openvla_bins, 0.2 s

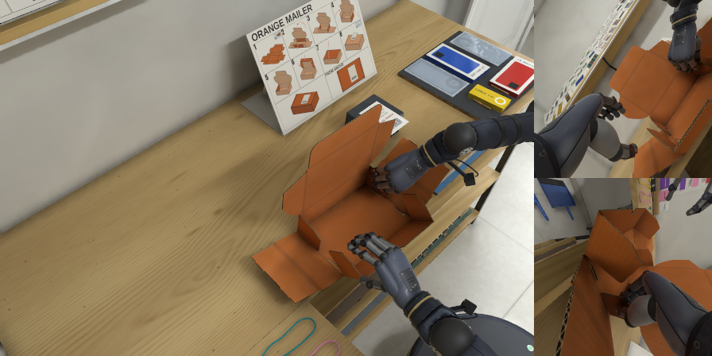R 289 13 1244, -44 13 89, -66 63 -41, 0, tips 14 39 123, 20 52 125, 3 49 125, -12 47 121, -27 49 109. L 192 166 984, -61 -1 79, 12 99 10, 62, tips 15 -9 124, 21 -85 125, 4 -85 125, -12 -86 122, -28 -88 110. Base. Camera 1855, 0 -65 -76

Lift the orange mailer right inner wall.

128 128 128 128 128 128 0 128 128 128 128 129 129 128 128 128 128 128 128 128 128 128 129 138 119 145 109 116 165 128 128 128 128 128 128 128 128 128 128 128 128 128 128 128 128 128 128
